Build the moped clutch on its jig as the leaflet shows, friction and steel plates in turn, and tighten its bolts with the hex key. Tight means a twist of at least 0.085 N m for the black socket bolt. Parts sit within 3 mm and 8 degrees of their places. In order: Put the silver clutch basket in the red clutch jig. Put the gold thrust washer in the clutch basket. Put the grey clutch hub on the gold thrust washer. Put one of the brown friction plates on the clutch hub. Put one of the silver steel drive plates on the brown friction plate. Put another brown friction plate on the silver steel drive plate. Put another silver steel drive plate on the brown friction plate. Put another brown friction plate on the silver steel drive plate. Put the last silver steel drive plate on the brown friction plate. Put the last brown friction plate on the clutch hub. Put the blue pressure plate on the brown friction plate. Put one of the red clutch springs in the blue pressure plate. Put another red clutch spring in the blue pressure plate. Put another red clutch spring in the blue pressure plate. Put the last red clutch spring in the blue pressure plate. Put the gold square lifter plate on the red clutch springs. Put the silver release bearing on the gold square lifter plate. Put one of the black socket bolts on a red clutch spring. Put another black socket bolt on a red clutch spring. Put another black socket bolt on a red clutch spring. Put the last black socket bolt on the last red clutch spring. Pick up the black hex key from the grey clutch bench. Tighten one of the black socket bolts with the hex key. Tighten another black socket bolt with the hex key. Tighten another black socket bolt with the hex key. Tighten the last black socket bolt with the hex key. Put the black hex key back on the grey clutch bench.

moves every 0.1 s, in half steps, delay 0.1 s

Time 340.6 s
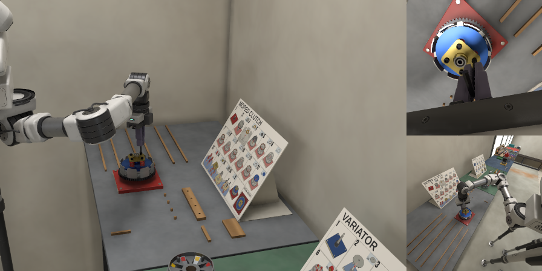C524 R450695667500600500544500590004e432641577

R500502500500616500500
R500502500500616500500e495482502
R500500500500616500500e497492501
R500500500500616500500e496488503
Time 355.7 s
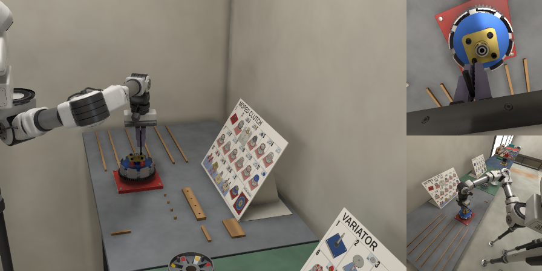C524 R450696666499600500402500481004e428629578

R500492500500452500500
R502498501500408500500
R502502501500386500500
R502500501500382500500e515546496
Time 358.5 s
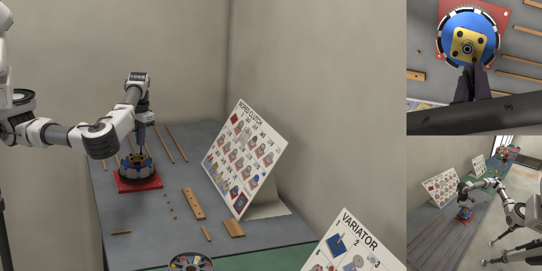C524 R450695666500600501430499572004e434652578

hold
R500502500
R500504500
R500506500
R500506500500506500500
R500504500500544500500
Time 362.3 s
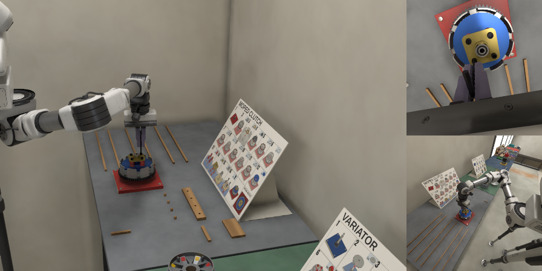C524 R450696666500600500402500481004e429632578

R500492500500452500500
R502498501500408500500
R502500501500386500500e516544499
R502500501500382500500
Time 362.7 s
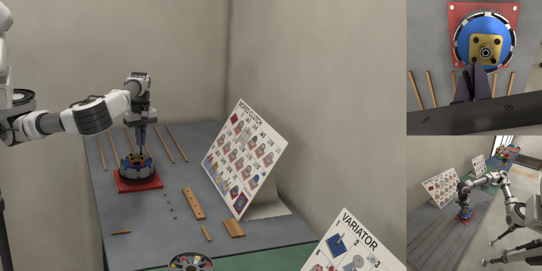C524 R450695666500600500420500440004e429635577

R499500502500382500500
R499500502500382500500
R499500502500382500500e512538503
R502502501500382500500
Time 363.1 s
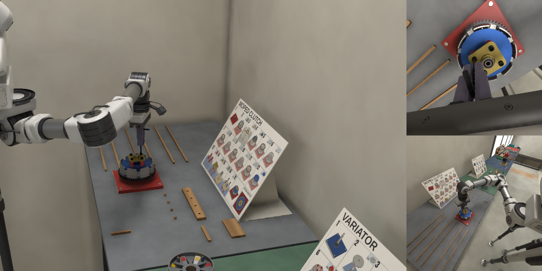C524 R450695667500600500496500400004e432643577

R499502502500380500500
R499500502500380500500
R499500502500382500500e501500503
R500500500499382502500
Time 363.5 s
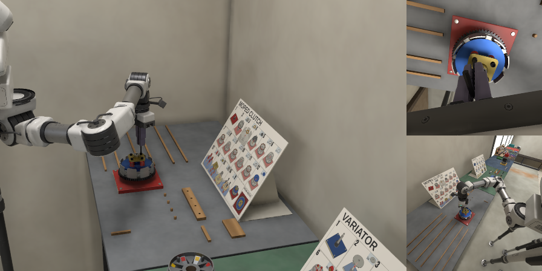C524 R450695667500600500575500433004e434650578

R498498499499382502500
R498500499502382501500e498496499
R498500499502380501500e495488496
R498498499500380500500
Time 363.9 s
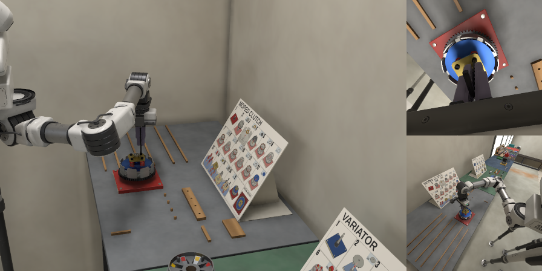C524 R450695667500600500599500515004e434650578

R498500499500382500500e499496502
R500502500500382500500e498494499
R500500500500382500500
R500500500500380500500e500502500
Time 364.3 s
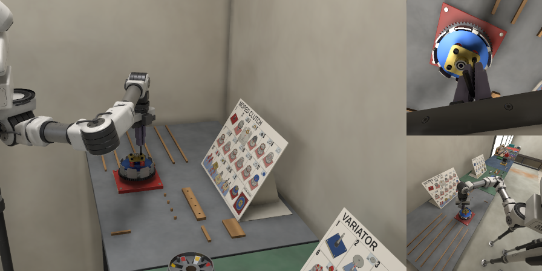C524 R450695667500600500551500586004e434649578

R501500498499380502500e497492496
R499498497499382502500
R501500498500382500500e499502497
R500502500502388501500e496490498
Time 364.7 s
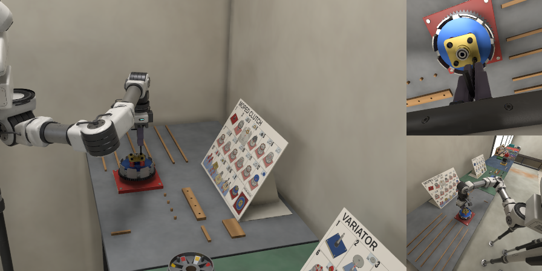C524 R450695666500600500466500594004e434650578

R500500500500430500500
R500498500500474500500
hold
hold
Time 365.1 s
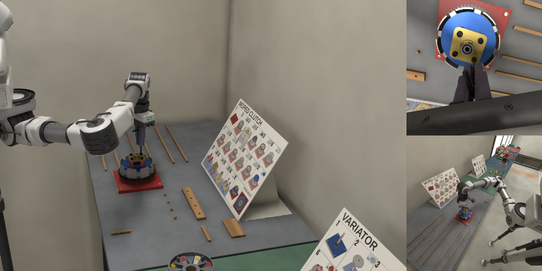C524 R450695666500600500430499572004e434649577

R501502498
R501506498
R500508500
R500506500500508500500
R500504500500548500500
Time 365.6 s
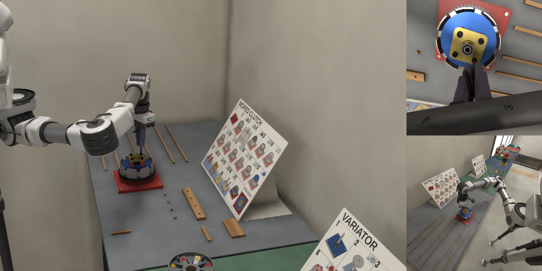C524 R450696666500600500430499572004e434650577

R500502500500590500500
R500500500500612500500
R500500500498616499500
R500500500498616499500e490458502
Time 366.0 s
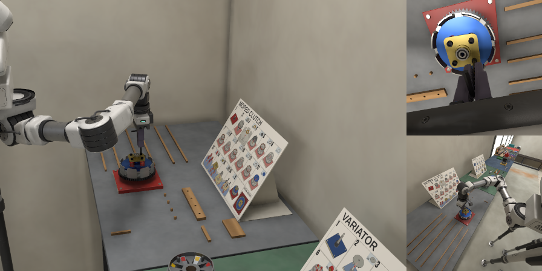C524 R450696666499600501479499598004e433646577

R500500500500616500500
R500500500500616500500
R500500500500616500500
R502500501498616499500
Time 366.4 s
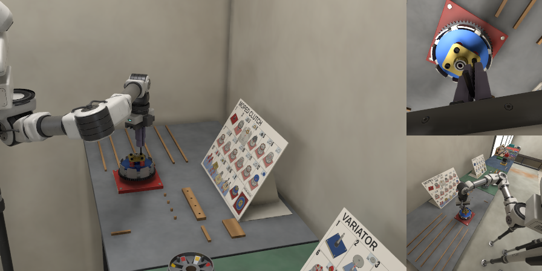C524 R450696666499600501561500579004e431638577

R502500501498616499500e500492504
R502500501500616500500
R500500500500616500500e503508499
R500500500498616499500
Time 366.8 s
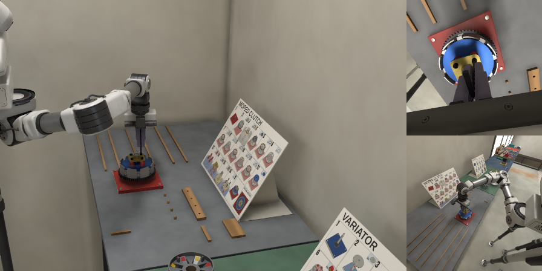C524 R450696667499600500600501506004e429634578

R500502500498616499500e502502501
R500500500500616500500e501506498
R501500498500616500500
R501502498500616500500e500500500
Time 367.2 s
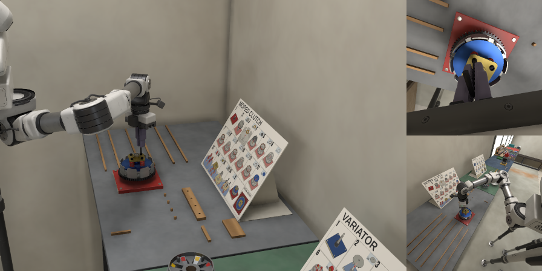C524 R450696667499600500569500428004e430634578

R500502500498616499500e501502498
R500502500500616500500e503508499
R500502500500608500500e501504498
R500500500500568500500
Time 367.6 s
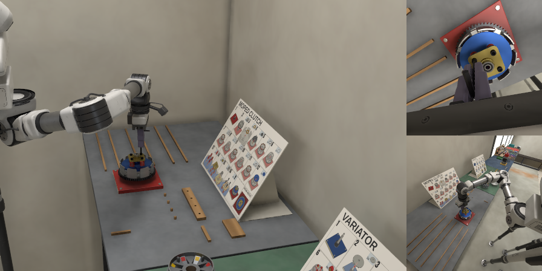C524 R450696666499600500490500400004e429634578

R500500500500526500500
hold
hold
R500496500
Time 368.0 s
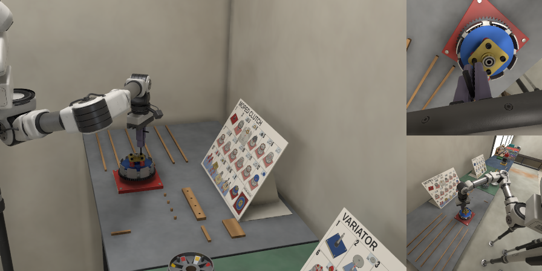C524 R450696666499600500460500408004e429633578

R500490500500492500500
R500490500500454500500
R500496500500412500500
R501502503500390500500e514542498
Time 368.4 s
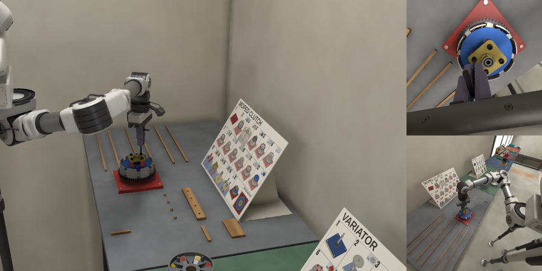C524 R450695666499600500483500401004e429634578

R501502503500386500500
R499500502500386500500
R498500499500386500500
R500500500500386500500
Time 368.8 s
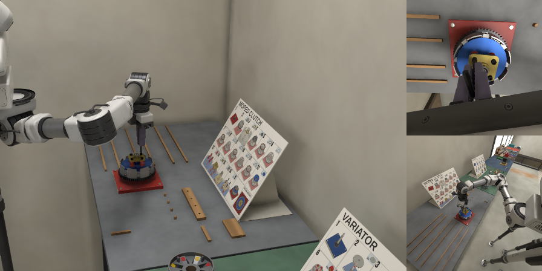C524 R450695667500600500562500422004e432642578

R500500500500386500500e510538502
R499500502499386502500
R497500501500386500500
R498500499500386500500e498496499
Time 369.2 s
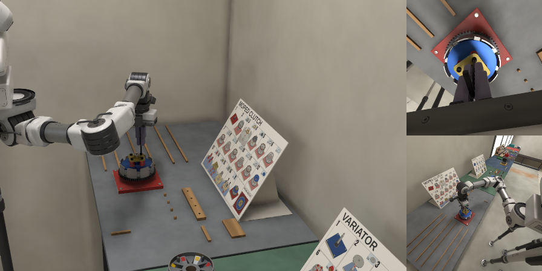C524 R450695667500600500600500495004e434649578

R498500499500386500500
R500500500499386502500
R500500500499386502500e500498500
R500500500500386500500e495484496
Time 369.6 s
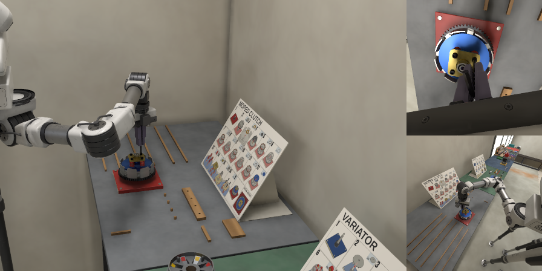C524 R450695667500600500570500572004e434651578

R498498499502386501500
R498500499502386501500
R501502498500386500500e497496496
R501500498498384499500
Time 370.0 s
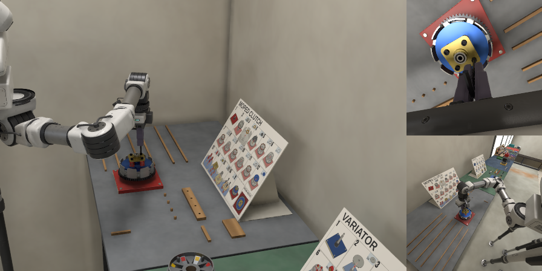C524 R450695666500600501493499600004e434652578

R500498500500392500500
R500500500500432500500
hold
R500500500
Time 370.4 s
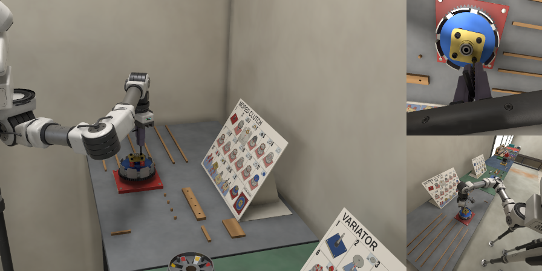C524 R450695666500600500436500577004e434653578

R500500500500500500500
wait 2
R499502502
R499504502
R500506500
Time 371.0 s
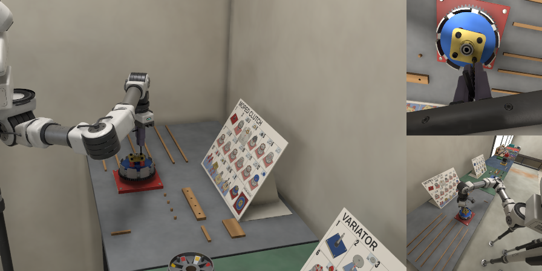C524 R450695666500600500436500577004e434653578

R500506500500502500500
R500506500502512501500
R500502500501526503500
R500500500499534502500
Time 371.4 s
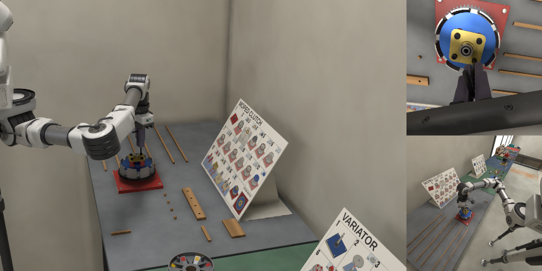C524 R450696666500600500439500579004e434653578

R499500502500536500500
R499500502500536500500e496484498
R499500502500538500500
R499500502500538500500
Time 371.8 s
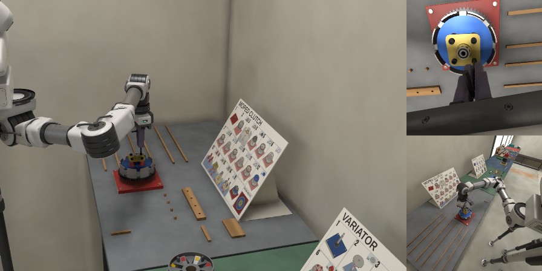C524 R450696666499600500461499592004e434651578

R499500502500538500500
R499500502500536500500
R499500502502536501500
R499500502502538501500
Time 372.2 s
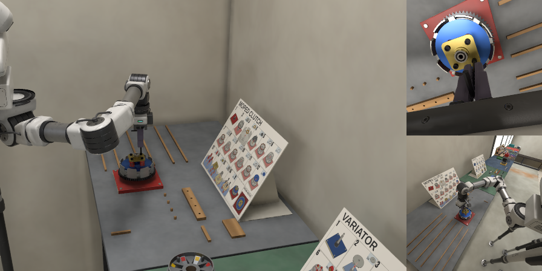C524 R450696666499600500489500599004e434648578

R499500502500536500500
R499500502500528500500
R499500502502518501500
R500500500500494500500
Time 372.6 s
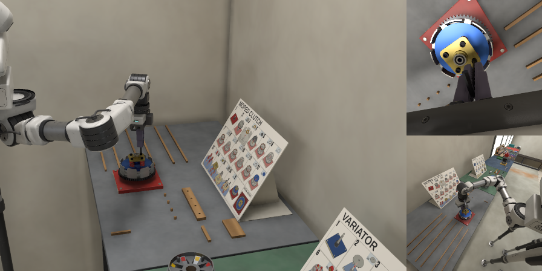C524 R450696667500600500513500599004e433646578

hold
hold
hold
hold
R499500502500492500500
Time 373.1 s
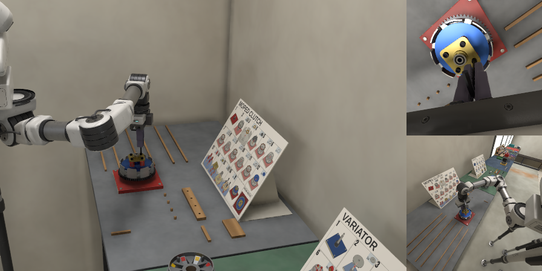C524 R450696667500600500511501599004e433646578

R497500501500484500500
R496500503
R496500503502496501500
hold
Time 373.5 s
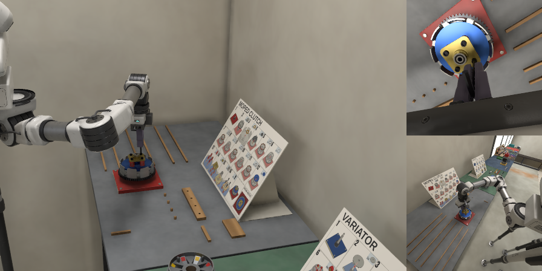C524 R450696667500600499504501600004e433647578

R500500500
hold
hold
R497500501502496496500
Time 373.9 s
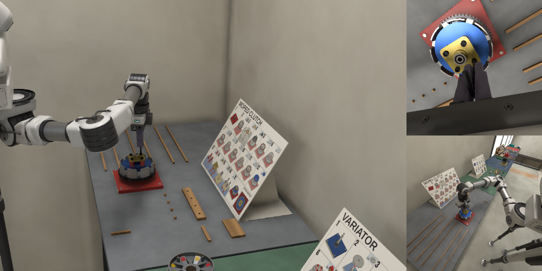C524 R449696667500600500503500600004e433647578

R497500501502494492500
R497500501502496492500
R497500501502498492517
hold
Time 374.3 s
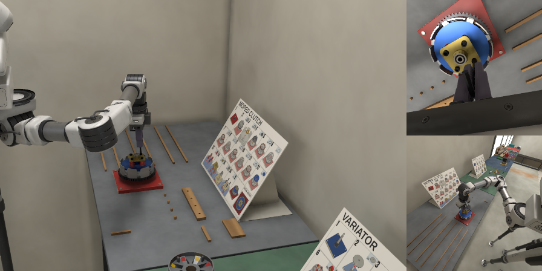C524 R449696667504600500500499600004e433647577

hold
R500500500500500500500
hold
hold
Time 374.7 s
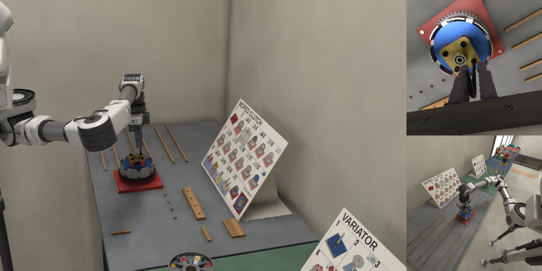C524 R449696667506600501500499600021e432646576

hold
hold
R500478500500500500504
R497454501
R496434500
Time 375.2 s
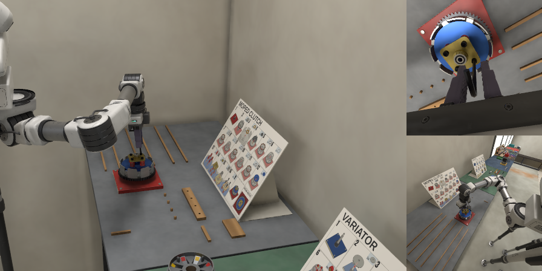C524 R449695667506600501500499600021e432645576

R494424499500502500500
R495436496501508503500
R497458492501516507500
R498480481503540517500
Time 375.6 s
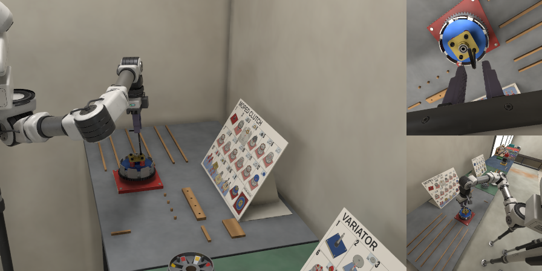C524 R448680666506600501502499600025e431638577

R498492472505564527500
R498498466512584535500
R499500464522596537500
R503500466530602534500e440530421
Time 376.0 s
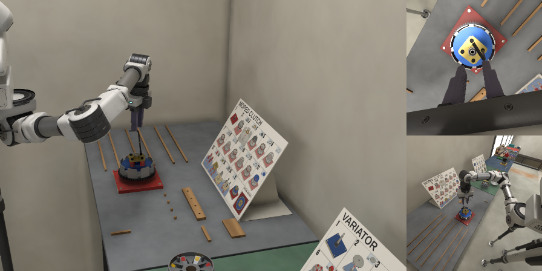C524 R447677661489599507545499590025e427638572

R507498468533602529500e424532413
R510498469534594521500e414536415
R511496472534584512500
R509496480528562507500
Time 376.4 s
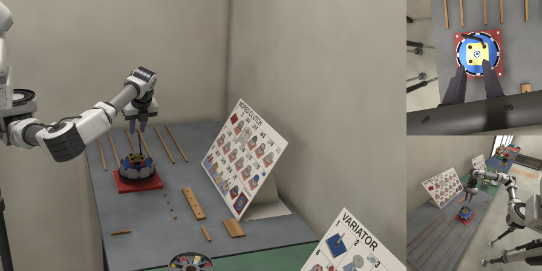C524 R449677654485590541594499535025e412646554

R506498487519540502500
R505500494508520502500
hold
R500500500500500500500
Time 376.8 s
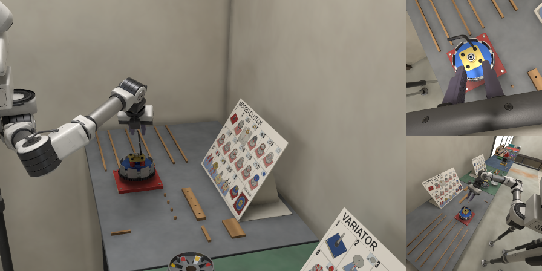C524 R450676651499583556600500502025e400650546

hold
R500500500
R497504501504498502500e496500498
R494512504513494506500e494516495
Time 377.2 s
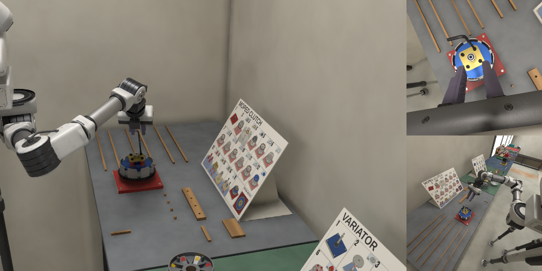C524 R450676651499582557600500502025e400650546

R487524509524488509500e485536486
R481530513537484511500e477554483
R480532515549484510500e469568481
R485528517560488509500e464578483
